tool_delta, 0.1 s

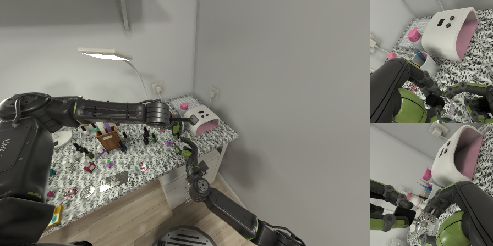R -31 460 370, -77 -9 63, 61 16 78, 30, tips 13 22 124, 24 66 125, 5 67 125, -10 43 56, -22 42 51. L -34 411 374, 6 100 0, -17 1 -99, 14, tips 15 -30 124, 25 -56 125, 8 -60 125, -10 -43 56, -22 -42 51. Base. Head 7 42. Camera 1329, 0 67 74, 100 0 0

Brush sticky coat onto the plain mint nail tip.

R501500500500500500485t506538486i497482493m500481492r500499500l501499501 L500500499500502500487t502478492i498507497m498517491r500501500l501501500 B500500500 E499500
